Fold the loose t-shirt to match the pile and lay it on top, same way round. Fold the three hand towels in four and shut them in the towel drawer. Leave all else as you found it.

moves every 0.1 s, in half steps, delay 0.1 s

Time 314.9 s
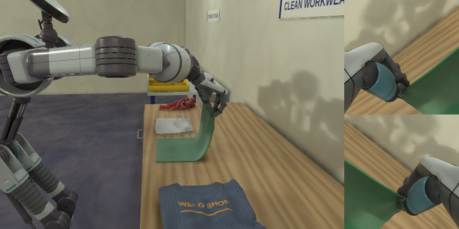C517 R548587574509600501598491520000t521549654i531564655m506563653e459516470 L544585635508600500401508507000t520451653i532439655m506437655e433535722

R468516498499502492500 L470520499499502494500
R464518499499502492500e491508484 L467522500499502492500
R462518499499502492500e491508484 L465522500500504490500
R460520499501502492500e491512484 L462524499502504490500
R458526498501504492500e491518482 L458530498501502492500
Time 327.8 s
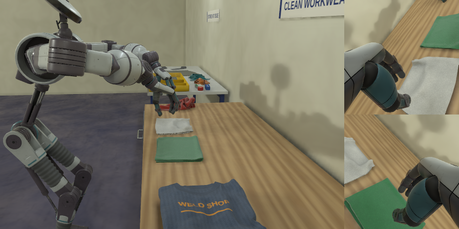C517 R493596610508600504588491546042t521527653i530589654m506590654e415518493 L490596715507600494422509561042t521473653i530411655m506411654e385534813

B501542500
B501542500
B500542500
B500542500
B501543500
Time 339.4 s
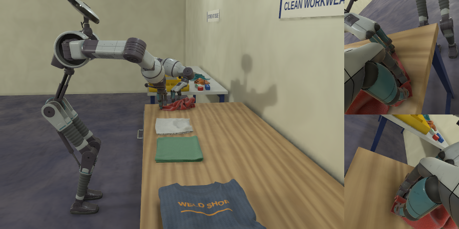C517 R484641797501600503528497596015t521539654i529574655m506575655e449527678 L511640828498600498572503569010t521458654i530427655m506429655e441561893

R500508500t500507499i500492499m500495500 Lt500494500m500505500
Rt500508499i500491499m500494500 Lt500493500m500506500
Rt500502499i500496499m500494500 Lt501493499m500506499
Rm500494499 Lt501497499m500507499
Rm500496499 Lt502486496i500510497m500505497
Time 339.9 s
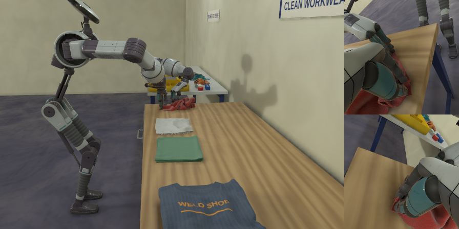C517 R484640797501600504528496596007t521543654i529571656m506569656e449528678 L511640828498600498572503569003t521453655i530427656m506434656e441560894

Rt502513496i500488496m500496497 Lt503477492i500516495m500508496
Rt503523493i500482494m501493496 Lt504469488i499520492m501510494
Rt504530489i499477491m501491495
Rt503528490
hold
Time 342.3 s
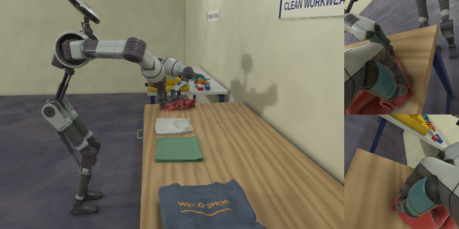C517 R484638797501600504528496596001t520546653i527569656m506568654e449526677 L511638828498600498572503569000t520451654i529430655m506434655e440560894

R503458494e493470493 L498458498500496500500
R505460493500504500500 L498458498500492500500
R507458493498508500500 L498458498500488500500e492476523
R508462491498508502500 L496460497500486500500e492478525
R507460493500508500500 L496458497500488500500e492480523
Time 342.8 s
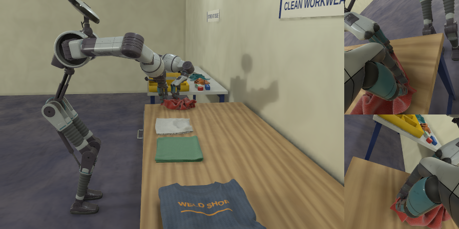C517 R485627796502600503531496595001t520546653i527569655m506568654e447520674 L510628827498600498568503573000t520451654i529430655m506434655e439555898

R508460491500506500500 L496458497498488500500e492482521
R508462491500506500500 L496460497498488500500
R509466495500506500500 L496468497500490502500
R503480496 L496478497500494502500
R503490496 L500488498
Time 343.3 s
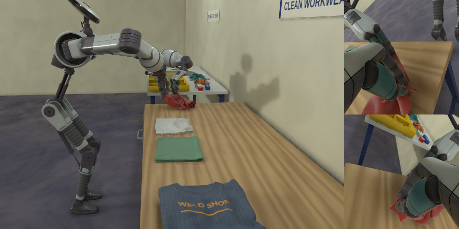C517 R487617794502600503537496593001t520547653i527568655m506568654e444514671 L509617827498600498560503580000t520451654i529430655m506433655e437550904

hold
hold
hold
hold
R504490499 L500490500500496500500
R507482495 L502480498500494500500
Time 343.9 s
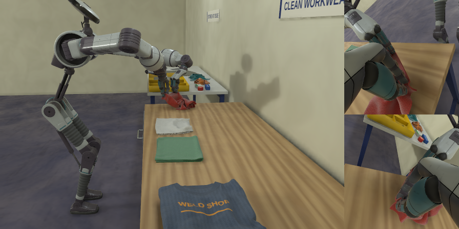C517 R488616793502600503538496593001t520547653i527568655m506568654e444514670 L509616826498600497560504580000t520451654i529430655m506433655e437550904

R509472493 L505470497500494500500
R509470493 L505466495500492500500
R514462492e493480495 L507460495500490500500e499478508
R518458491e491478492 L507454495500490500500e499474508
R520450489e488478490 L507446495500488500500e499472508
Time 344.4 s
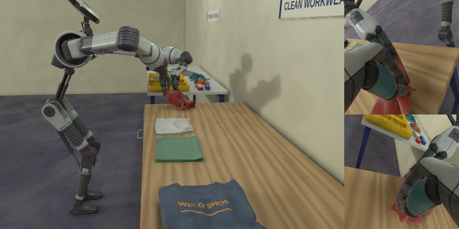C517 R490609792502600503538496593001t520547653i527568655m506568654e442511669 L510608825498600497554504584000t520451654i529431655m506433655e437547905

R520446487 L507440493500486500500e499472508
R521440485 L510436492500486500500i500518493e499474506
R521440485 L510436492500486500500e499474506
R521440485 L508432491500484500500e496468510
R520440487 L503434492500484500500e494468511
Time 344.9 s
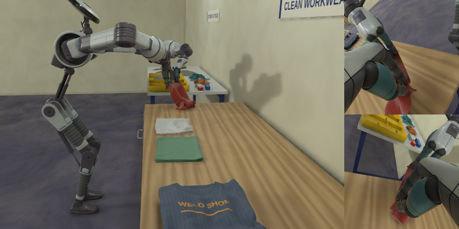C517 R495595788502600504538496593001t520547653i527568655m506568654e438506665 L513593824498600497544503590000t520451654i530431655m506433656e437539907

R519436487 L499432492498486500500e494468511
R515438484 L498434489498486500500e494470511
R513438484500496502500 L494434487500488500500e494470509
R509436483500492502500 L492434486500488500500e494470509
R507434483500490500500 L490434486500488500500e492468511
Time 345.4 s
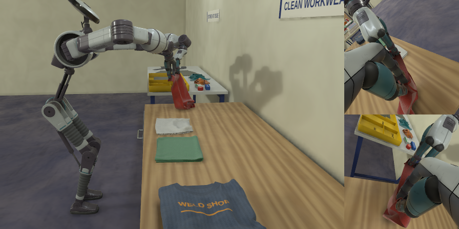C517 R499579785501600503537496593001t520547653i527568655m506567654e435502662 L512576821499600497532503595000t520451654i530431655m506433656e435531910

R505438483500488500500 L486436487500488500500e492470511
R503436482500488500500 L486434485500488500500e493468507
R501434482500488500500 L486434485498490500500e493468507
R501434482498490500500 L484436485498490500500
R499440482498490502500 L482440487500488500500
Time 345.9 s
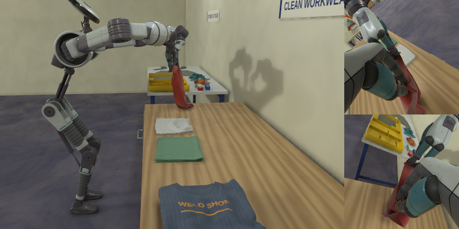C517 R501561780502600504527496596001t520547653i527568655m506567654e432500660 L509558817500600497522503598000t520451654i530431655m506433656e434522912

R499434484500488502500 L482436485500488500500
R497438483500488502500e492486497 L478438486500488502500e491466507
R493438483500488500500e490482496 L474440485500488500500e486464512
R489436482500488500500e489482494 L470440485500490500500e486466512
R481438482500490502500e489486494 L466444484500492500500e486472510
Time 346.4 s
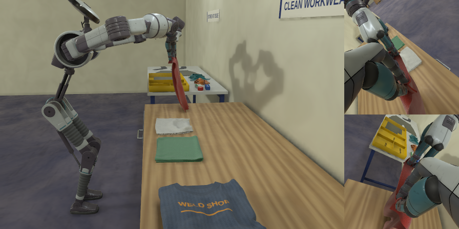C517 R500545775501600504517496599001t520547653i527568655m506567654e430497658 L504542814500600497511503599000t520451654i530431655m506433656e431514914

R479440482500490502500e487484494 L464442484498492500500e486470508
R476442484500490500500 L462446485498490500500e481470515
R474444483500490500500 L460448487500490502500
R470444485498490500500 L458450487500490502500
R470446485498490502500 L460450485500492500500
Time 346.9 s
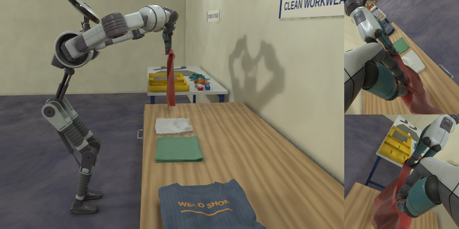C517 R494530771501600504507496600001t521547653i527569656m506567654e426494656 L494528810500600497503503600000t520451654i530431655m506433656e427506917

R472452485500492502500e487484494 L464458488500492500500
R476458486500492502500e487486494 L468460488500494500500
R480464488500494500500e490488496 L473466491500494500500
R483470491500494502500e492492497 L475472492500494502500
R487472494 L481476495
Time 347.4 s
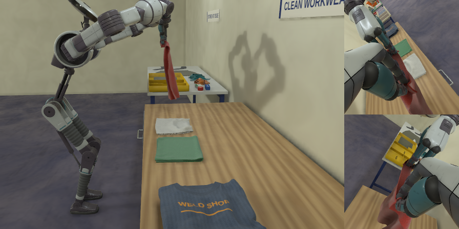C517 R487518767500600504500496600001t521547653i527569656m506567654e423491654 L485518806501600497496503600000t520451654i530431655m506433656e424500918

R489480494500496500500 L485484495498498500500
R492488497 L492490499500498500500
hold
hold
hold
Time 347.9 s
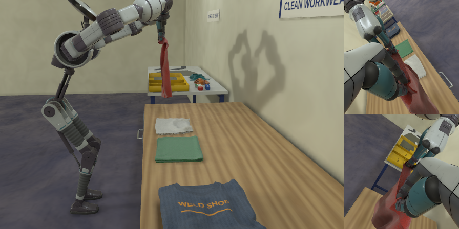C517 R484513766500600504497496600001t521547653i527569656m506567654e422489654 L482513805500600497493503600000t520451654i530431655m506433656e422498919

L500500500
hold
hold
hold
hold
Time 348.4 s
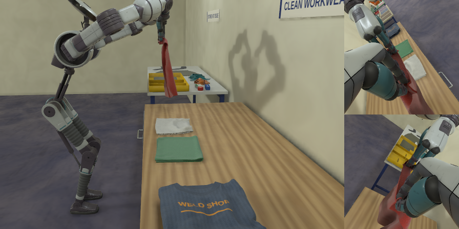C517 R484513766500600504497496600001t521547653i527569656m506567654e422489654 L482514805500600497494503600000t520451654i530431655m506433656e423498919

hold
hold
hold
hold
hold
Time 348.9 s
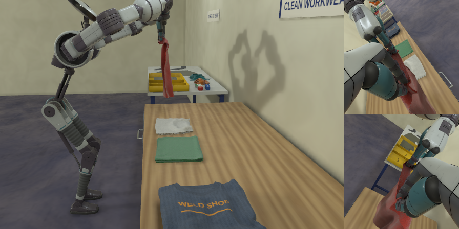C517 R484513766500600504497496600001t521547653i527569656m506567654e422489654 L482514805500600497494503600000t520451654i530431655m506433656e423498919

hold
hold
hold
hold
hold
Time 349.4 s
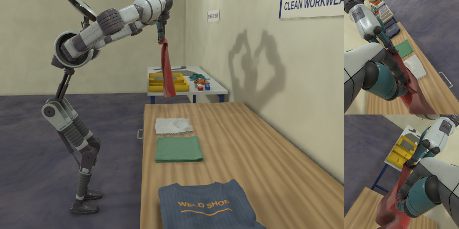C517 R484513766500600504497496600001t521547653i527569656m506567654e422489654 L482514805500600497494503600000t520451654i530431655m506433656e423498919

hold
hold
hold
hold
hold
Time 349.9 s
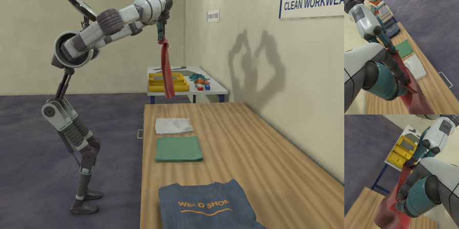C517 R484513766500600504497496600001t521547653i527569656m506567654e422489654 L482514805500600497494503600000t520451654i530431655m506433656e423498919

hold
hold
hold
hold
hold
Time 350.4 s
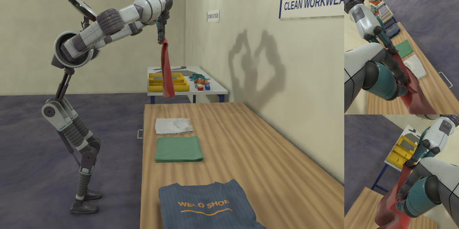C517 R484513766500600504497496600001t521547653i527569656m506567654e422489654 L482514805500600497494503600000t520451654i530431655m506433656e423498919

hold
hold
hold
R494504499 L494502499
R488508500 L488506500
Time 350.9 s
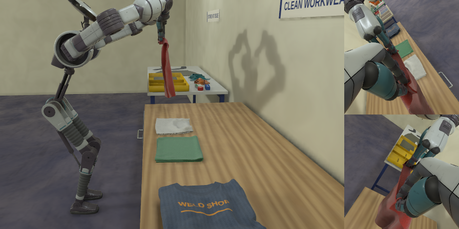C517 R484513766500600504497496600001t521547653i527569656m506567654e422489654 L482514805500600497494503600000t520451654i530431655m506433656e423498919

R484510499 L484510499
R480510499 L482512499
R478514498 L478514498e487502514
R476516500 L476516500e485504518
R472518499 L471518501e485502516
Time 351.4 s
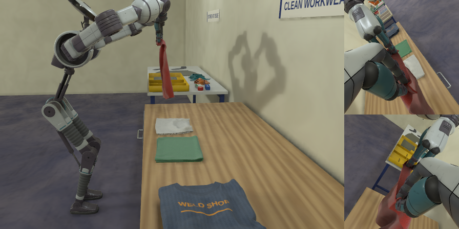C517 R480516766500600504497496600001t521547653i527569656m506567654e420491651 L478516805500600497494503600000t520451654i530431655m506433656e421499921

R468520498 L469520501
R464524498e481504482 L466522498
R462522497e481504482 L462522497
R462524497e481510480 L460526499
R462530497e485514483 L462530499
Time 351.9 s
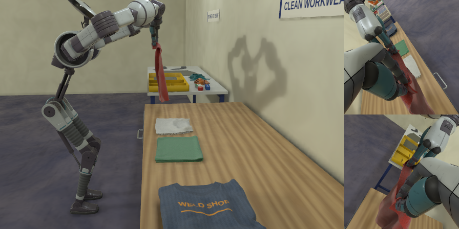C517 R472522766500600504497496600001t521547653i527569656m506567654e416492647 L469522805500600497493503600000t520451654i530431655m506433656e417500926

R470536499 L472536499
R484542499 L484542499
R504546501 L504546501
R522544500 L524544502
R536538502e515508509 L536538502
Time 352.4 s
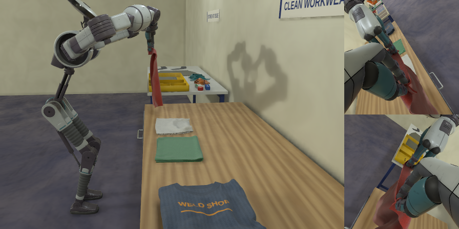C517 R466531765500600504497496600001t521547653i527569656m506567654e413497643 L463531805500600497493503600000t520451654i530431655m506433656e415505929

R540534501 L540536501
R542526501 L542528501e514510490
R542524501 L542526501e514506488
R544522502 L544522502
R546522502 L544522502
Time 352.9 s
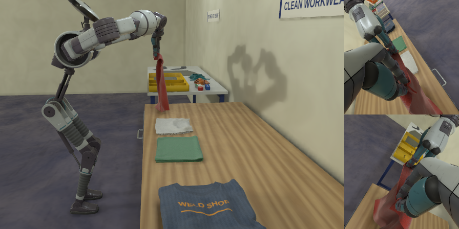C517 R476540766500600504497496600001t521547653i527569656m506567654e418500646 L474540805500600497494503600000t520451654i530431655m506433656e418509927

R546524502 L544524502
R546526502e521504518 L546526502
R544526502e518502515 L544526504
R542526501 L542526503
R540528501 L540530501
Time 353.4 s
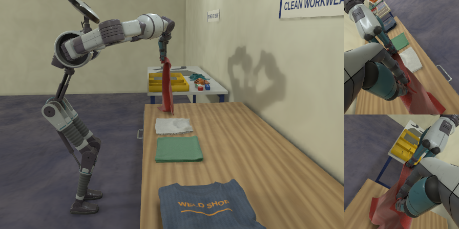C517 R488546766500600504497496600001t521547653i527569656m506567654e424502651 L485546805500600497494503600000t520451654i530431655m506433656e423513923

R540530501 L542530501e515512486
R540530501 L542530501e512508488
R542530501 L540530501
R540530501 L540532501
R540530501e521508520 L542528503
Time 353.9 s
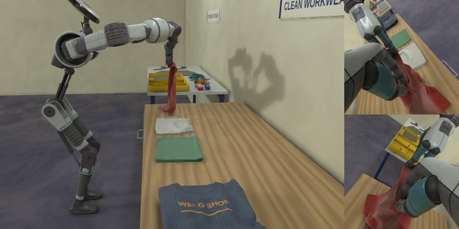C517 R499554766500600504497496600001t521547653i527569656m506567654e430505655 L496554806500600497494503600000t520451654i530431655m506433656e427516919

R542530501e521504520 L540530503
R542530501 L540530501
R540532501 L540532501
R540528501 L542528501e516510480
R538532501 L538532501e516512480
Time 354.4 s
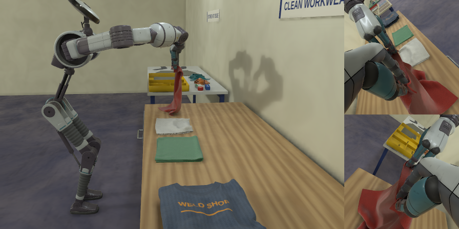C517 R510561767500600504497496600001t521547653i527569656m506567654e435509660 L507561806500600497494503600000t520451654i530431655m506433656e432521914

R538532501 L538534503e516514480
R538534501 L538534503e516518480
R538532503 L538532501e516516478
R538534501 L538534501e514518480
R538534501 L538534501e514516478
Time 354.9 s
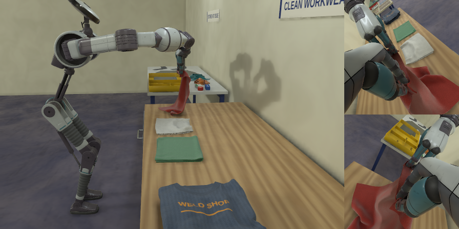C517 R520570767500600504497496600001t521547653i527569656m506567654e441513666 L517570806500600497494503600000t520451654i530431655m506433656e436525908

R538536501 L536534502
R538532501 L536532502
R534534502 L534534502
R532530502 L534532502
R530528501 L530528501
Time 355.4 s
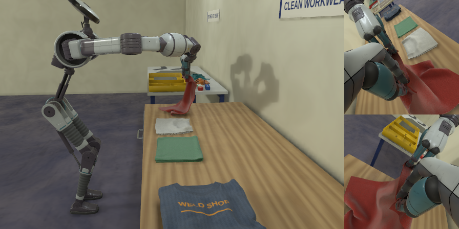C517 R530579767500600504497496600001t521547653i527569656m506567654e446519673 L527579807500600497494503600000t520451654i530431655m506433656e440530902

R528524501e518512525 L528526501
R526524501e514508523 L526522501
R524520500 L522520500
R520520499 L518520501
R516516501 L518518501
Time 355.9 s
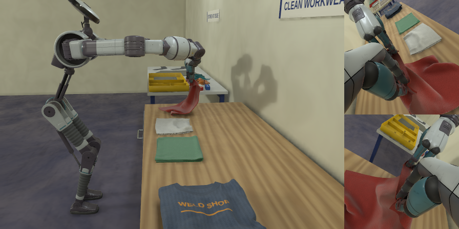C517 R537585768500600504497496600001t521547653i527569656m506567654e449522679 L534585807500600496494504600000t520451654i530431655m506433656e444534896

R514512500 L514514500e506500487
R512510500 L512510502
R508506499 L508504501
hold
hold
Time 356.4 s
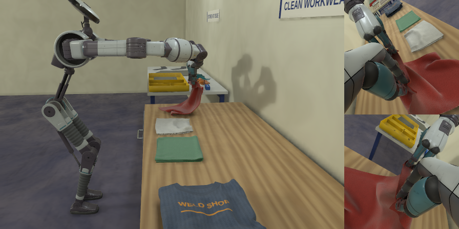C517 R540589768500600504497496600001t521547653i527569656m506567654e451524682 L538588807500600497493503600000t520451654i530431655m506433656e445535893

hold
hold
hold
hold
R498490502 L498488502
R496478501 L496474501
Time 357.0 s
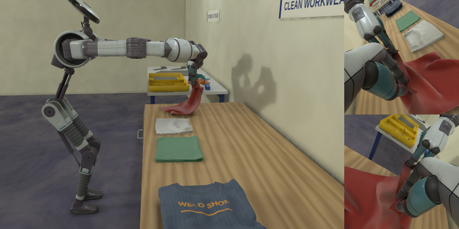C517 R540589768500600504498496600001t521547653i527569656m506567654e451524681 L538588807500600497493503600000t520451654i530431655m506433656e445535893

R496466501 L493458503
R493460503e500476500 L491452505
R491452503e498472498 L489442504
R491446503e495470495 L489432504e494462511
R489442502e494472497 L487428504e496460510
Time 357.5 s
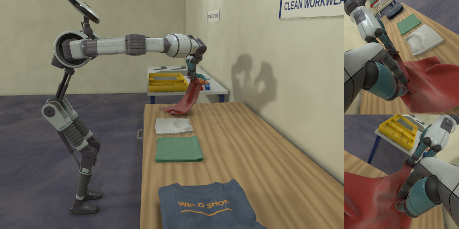C517 R539579768500600504498496600001t521547653i527569656m506567654e450520681 L536576808500600497493503600000t520451654i530431655m506433656e444530895

R489440504e496470497 L489426504e495462507
R489440502e496472499 L489428504e495464505
R491442503e496472499 L489426504e495464503
R491442503e494472501 L491426505e495464503
R491444505e497474504 L491428505e496468501
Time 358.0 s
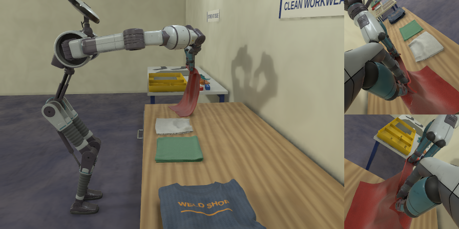C517 R536563769500600504497496600001t521547653i527569656m506567654e449512679 L533557809501600497494503600000t520451654i530431655m506433656e443520897

R493440505e497472504 L495426503e497464495
R493440503e499472506 L496424501e500460490
R493440503e497472506 L498426502e500462488
R493444503e501474506 L498428502e500462486
R497442504e499474508 L500426500
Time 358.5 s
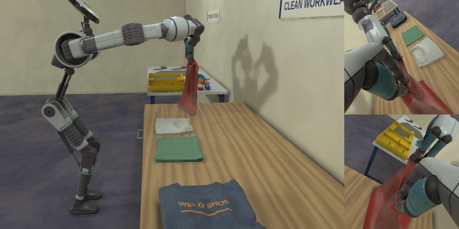C517 R534548770500600504497496600001t521547653i527569656m506567654e448505680 L532539809500600497493503600000t520451654i530431655m506433656e442511896

R499442504e500474512 L500424500
R497442504 L500426500
R497442504 L500428500
R499450504e500476514 L500436500
R499456504e500474514 L502444500
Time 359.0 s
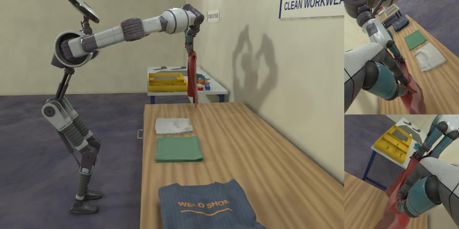C517 R533533771500600504497496600001t521547653i527569656m506567654e447499682 L531520809500600496494504600000t520451654i530431655m506433656e443502891

R499464504 L500456502
R500474502 L500464500
R500484500 L500480500
hold
hold
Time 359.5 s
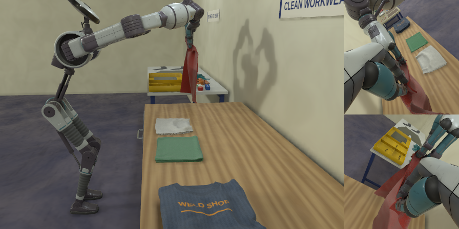C517 R533526772500600504497496600001t521547653i527569656m506567654e447495685 L531511809500600497494503600000t520451654i530431655m506433656e443497887

hold
hold
hold
Rt503518493i502486494m500498498
Rt501499498i503503498m500510500
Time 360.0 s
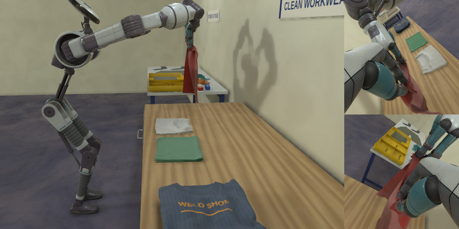C517 R533526772500600504497496600001t521547653i527569656m506567654e447495685 L532511809500600497493503600000t520451654i530431655m506433656e443497887

Rt500483500i503517499m500520500
Rt500479501i501517500
Rt500481501i501518500m500513501
Rt500492500i500508500
Rt500498500i500502500m500502500
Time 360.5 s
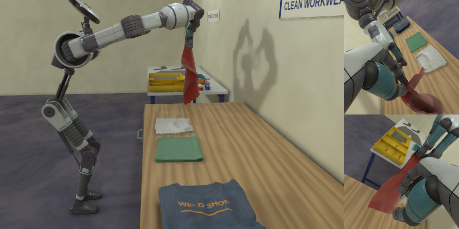C517 R533526772500600504497496600041t521527653i530589655m506588654e447495685 L532511809500600497493503600000t520451654i530431655m506433656e443497887

hold
Rt500501500
hold
hold
hold
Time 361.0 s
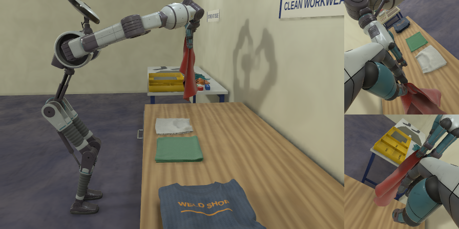C517 R533526772500600504497496600042t522527653i530589655m506589654e447495685 L532511809500600497493503600000t520451654i530431655m506433656e443497887

hold
hold
hold
hold
hold
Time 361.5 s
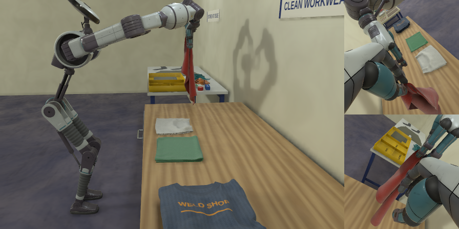C517 R533526772500600504497496600042t522527653i530589655m506589654e447495685 L532511809500600497494503600000t520451654i530431655m506433656e443497887

hold
hold
R499498492500502500500
R499494484500504500500
R498492475502506500500
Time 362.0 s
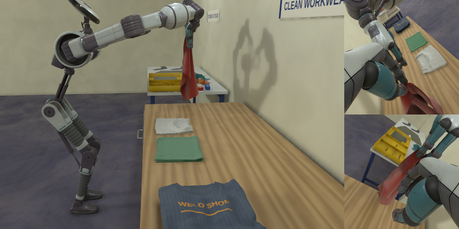C517 R533526771500600504498496600042t522527653i530589655m506589654e447495684 L532511809500600497493503600000t520451654i530431655m506433656e443497887

R497492471502508500500
R496492467504510501500
R494490464504510501500e480494466
R493492460504512501500
R489494458504512499500
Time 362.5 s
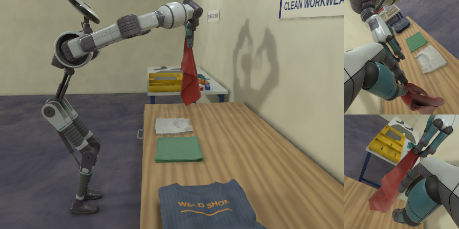C517 R532524763500600506506494600042t522527653i530589655m506589654e443495677 L532511809500600497494503600000t520451654i530431655m506433656e443497887

R485506459504512499500
R484508465504512501500
R488508476506518503500
R492508486507524505500e472498465
R493506493507528505500
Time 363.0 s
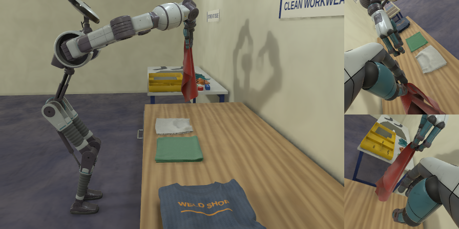C517 R529525755501599510520490597042t522527653i530589655m506589654e436497666 L532511809500600497494503600000t520451654i530431655m506433656e443497887

R493506493507530505500
R492506490509528506500
R492508488510528504500
R493510491510528504500
R493508493509528506500
